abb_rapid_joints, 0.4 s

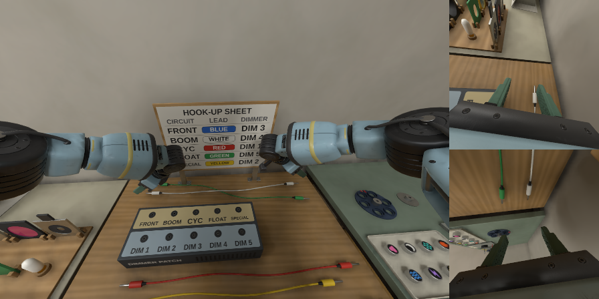R joints 120 26 -127 82 70 -92 -45, 587 -341 165, 17 -71 -68, 98 22 1, 69. L joints 119 17 -128 81 76 -94 -36, 565 278 148, 13 72 -68, 98 -18 1, 54. Torso joints 466. Base. Camera 161 -7 599, 80 -7 -60, -8 -100 0
T_ROB_R: MoveAbsJ [120.3,26.0,-127.2,82.1,69.6,-91.7,-44.6], vmax, fine, tool0;
T_ROB_R: g_MoveTo 68.7;
T_ROB_L: MoveAbsJ [119.2,17.3,-128.4,81.5,76.2,-94.4,-36.3], vmax, fine, tool0;
T_ROB_L: g_MoveTo 53.7;
Set_torso [466.3];
Set_base [0.0,0.0,0.0];

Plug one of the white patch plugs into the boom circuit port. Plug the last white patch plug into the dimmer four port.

T_ROB_R: MoveAbsJ [109.6,25.9,-123.8,73.1,53.7,-82.5,-54.4], vmax, fine, tool0;
T_ROB_R: g_MoveTo 43.1;
T_ROB_L: MoveAbsJ [109.1,14.7,-125.9,71.6,62.2,-90.2,-44.1], vmax, fine, tool0;
Set_base [-0.1,0.0,0.0];
